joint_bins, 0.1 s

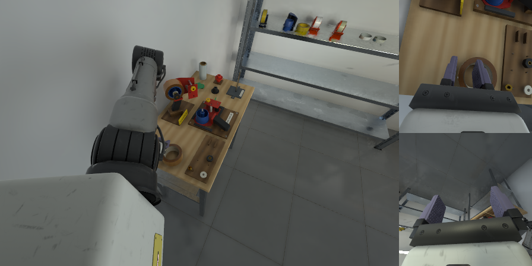R joints 102 34 -94 86 -80 87 -47, 596 -165 423, 7 10 -99, -98 -16 -8, 94. L joints -21 88 -85 131 -33 -92 -9, 20 521 97, 37 64 -67, 87 -49 1, 33. Torso joints 497. Base. Head 86 54. Camera 165 73 786, 4 58 -81, 100 -7 0

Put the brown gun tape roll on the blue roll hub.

128 128 128 128 128 128 128 255 128 126 128 126 128 128 128 91 128 128 128 128 128 128
